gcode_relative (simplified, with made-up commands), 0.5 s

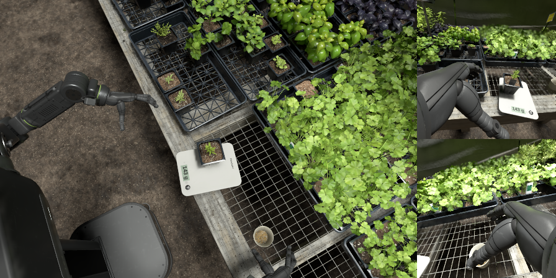R 574 -267 168, 30 71 -64, 91 -40 -2, 81, tips 13 -10 103, 18 89 104, 3 90 105, -11 90 102, -24 88 86. L 400 256 220, 16 -72 -67, -98 -21 0, 81, tips 13 24 95, 18 -103 96, 3 -103 97, -10 -103 94, -24 -98 77. Camera 419 -178 1007, 17 32 -93, 89 -45 0

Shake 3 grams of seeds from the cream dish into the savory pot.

T1 G91 G1 X-5.4 Y-21.7 Z-34.5 A-0.6 B-0.4 C0.7 S80.6
